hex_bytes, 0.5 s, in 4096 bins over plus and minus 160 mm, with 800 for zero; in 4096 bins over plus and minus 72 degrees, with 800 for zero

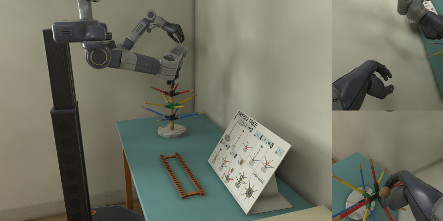R 19 414 1700, 0 100 -1, -30 1 95, 26, tips 15 27 124, 24 68 126, 7 68 125, -10 40 62, -21 40 56. L 81 184 1935, 52 82 25, -66 20 72, 18, tips 15 -30 124, 24 -64 126, 6 -64 125, -10 -40 66, -21 -39 60. Base. Camera 718, -1 32 95, 100 3 0

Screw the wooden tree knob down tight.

807802805804806CF6E328008008008047F47FD8008008008028047D97F880F7D27FF804800800800800CDD800800800800800800800800800800800800800800800800800800
